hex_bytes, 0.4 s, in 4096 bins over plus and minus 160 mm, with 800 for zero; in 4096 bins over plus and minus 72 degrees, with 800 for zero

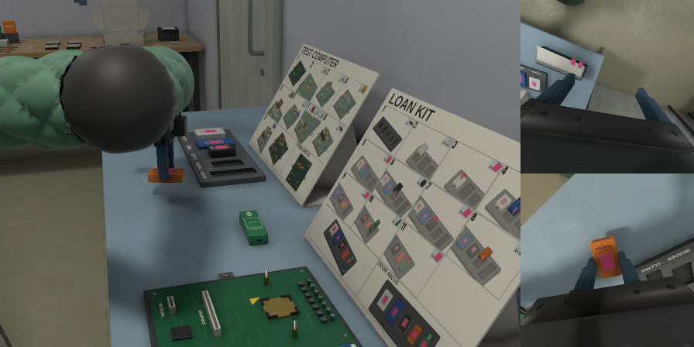R -195 407 1066, 0 100 0, 6 0 100, 39. L -530 108 1683, 0 100 0, -41 0 91, 110. Camera 466, 0 36 93, 100 0 0

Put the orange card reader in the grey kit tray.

5A1B4B6678047F573AB717F6805807802802801000
